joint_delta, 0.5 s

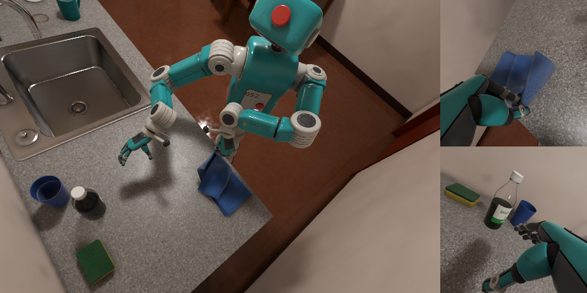R joints -1 49 10 118 15 -78 80, 347 -339 121, 43 8 -90, 48 -86 15, 63, tips 10 -9 80, 14 72 81, 3 74 80, -8 73 79, -18 71 66. L joints 95 -6 -103 102 72 -88 145, 259 -98 114, -18 -26 -95, -81 -51 29, 0, tips 10 -21 83, 12 -31 82, 4 -30 42, -6 -28 37, -14 -28 34. Torso joints 468. Camera 643 -200 787, -52 14 -85, -11 97 22

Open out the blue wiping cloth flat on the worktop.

R594536354526549350418498t500507503i500496501m500495503r500493501l500495503 L279468508451287479466500t501476489i504519488m500500500r500501501l500500500 T502
